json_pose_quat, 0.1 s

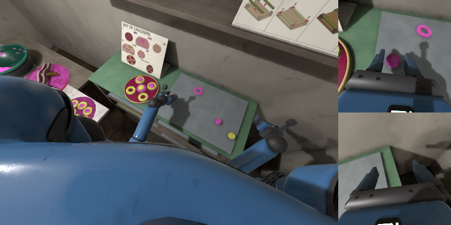R 442 -460 160, 73 -34 -59, -43 -91 0, 94. L 550 113 60, 76 -30 -58, -37 -93 0, 53. Camera 88 15 772, 41 11 -91, 25 -97 0
{"right": {"position": [0.442, -0.460, 0.160], "rotation": [0.099, 0.870, -0.194, 0.443], "gripper": 0.094}, "left": {"position": [0.550, 0.113, 0.060], "rotation": [0.085, 0.873, -0.166, 0.450], "gripper": 0.053}}

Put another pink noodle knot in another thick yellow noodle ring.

{"right": {"position": [0.442, -0.460, 0.159]}, "left": {"position": [0.555, 0.111, 0.046], "rotation": [0.087, 0.873, -0.170, 0.449]}}
